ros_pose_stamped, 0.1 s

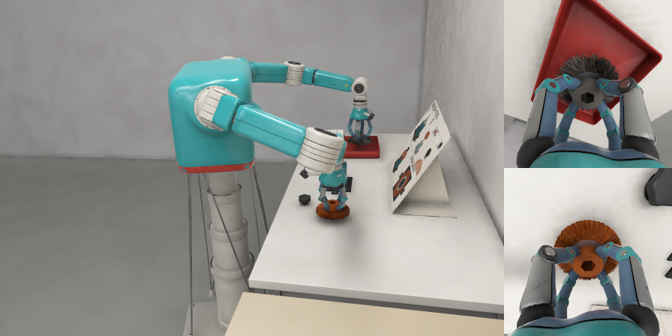R 361 -198 47, 0 0 -100, 79 61 0, 34, tips 0 -24 122, 24 0 122, 0 24 122, -24 0 122. L 578 365 74, 1 1 -100, -45 -89 -1, 34, tips 0 23 122, 24 0 122, 0 -24 122, -23 0 122. Base. Camera 145 -1443 709, -2 92 -38, 100 -1 -8
right_pose: {position: {x: 0.3606, y: -0.1982, z: 0.0469}, orientation: {x: -0.441, y: -0.897, z: -0.001, w: 0.000}}
right_gripper: {position: 0.0344}
right_thumb: {thumb_x: 0.0000, thumb_y: -0.0238, thumb_z: 0.1218}
right_index: {index_x: 0.0240, index_y: 0.0000, index_z: 0.1222}
right_middle: {middle_x: 0.0000, middle_y: 0.0240, middle_z: 0.1223}
right_ring: {ring_x: -0.0238, ring_y: 0.0000, ring_z: 0.1221}
left_pose: {position: {x: 0.5784, y: 0.3648, z: 0.0736}, orientation: {x: -0.973, y: 0.232, z: -0.002, w: 0.004}}
left_gripper: {position: 0.0335}
left_thumb: {thumb_x: 0.0000, thumb_y: 0.0230, thumb_z: 0.1222}
left_index: {index_x: 0.0237, index_y: 0.0000, index_z: 0.1220}
left_middle: {middle_x: 0.0000, middle_y: -0.0240, middle_z: 0.1223}
left_ring: {ring_x: -0.0233, ring_y: 0.0000, ring_z: 0.1221}
base: {forward: 0.0000, left: 0.0000, turn_left: 0.000}

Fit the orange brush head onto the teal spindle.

right_pose: {position: {x: 0.3613, y: -0.1958, z: 0.0802}, orientation: {x: -0.442, y: -0.897, z: -0.001, w: 0.000}}
right_gripper: {position: 0.0196}
right_thumb: {thumb_x: 0.0000, thumb_y: -0.0017, thumb_z: 0.1103}
right_index: {index_x: -0.0081, index_y: 0.0000, index_z: 0.1022}
right_middle: {middle_x: 0.0000, middle_y: -0.0090, middle_z: 0.1023}
right_ring: {ring_x: 0.0082, ring_y: 0.0000, ring_z: 0.1030}
left_pose: {position: {x: 0.5797, y: 0.3627, z: 0.0496}, orientation: {x: -0.973, y: 0.232, z: -0.003, w: 0.004}}
left_gripper: {position: 0.0189}
left_thumb: {thumb_x: 0.0000, thumb_y: -0.0077, thumb_z: 0.1016}
left_index: {index_x: -0.0170, index_y: 0.0000, index_z: 0.0895}
left_middle: {middle_x: 0.0000, middle_y: 0.0179, middle_z: 0.0895}
left_ring: {ring_x: 0.0176, ring_y: 0.0000, ring_z: 0.0903}
